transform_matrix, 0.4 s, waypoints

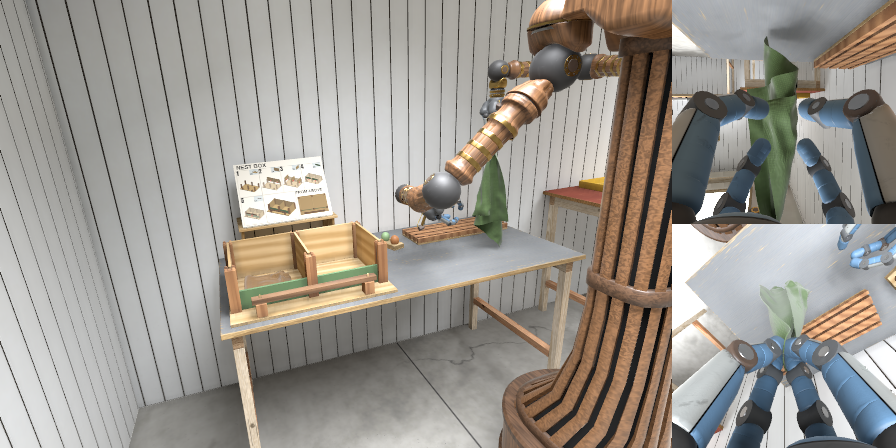R 565 24 505, 0 0 -100, 99 17 0, 2, tips 0 -10 181, 9 1 180, 2 11 184, -10 -2 184. L 572 217 216, 13 -90 -43, 66 40 -64, 50, tips 0 35 179, 35 0 179, 0 -35 179, -35 0 179. Base. Camera -776 1164 683, 91 -28 -30, -31 -95 -7
right matrix: -0.166 0.986 0.001 0.565 0.986 0.166 -0.005 0.024 -0.005 0.000 -1.000 0.505; gripper: 0.002; thumb: 0.000 -0.010 0.181; index: 0.009 0.001 0.180; middle: 0.002 0.011 0.184; ring: -0.010 -0.002 0.184
left matrix: -0.743 0.656 0.132 0.572 0.195 0.401 -0.895 0.217 -0.641 -0.639 -0.425 0.216; gripper: 0.050; thumb: 0.000 0.035 0.179; index: 0.035 0.000 0.179; middle: 0.000 -0.035 0.179; ring: -0.035 0.000 0.179
base: 0.000 0.000 0.000

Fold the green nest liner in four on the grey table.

right matrix: 0.096 0.995 0.004 0.565 0.995 -0.096 0.001 0.024 0.001 0.004 -1.000 0.505; gripper: 0.000; thumb: 0.000 0.027 0.153; index: -0.037 0.000 0.140; middle: 0.000 -0.046 0.139; ring: 0.047 0.000 0.139
left matrix: -0.757 0.609 0.236 0.552 0.104 0.470 -0.877 0.210 -0.645 -0.639 -0.419 0.220; index: 0.035 0.000 0.178
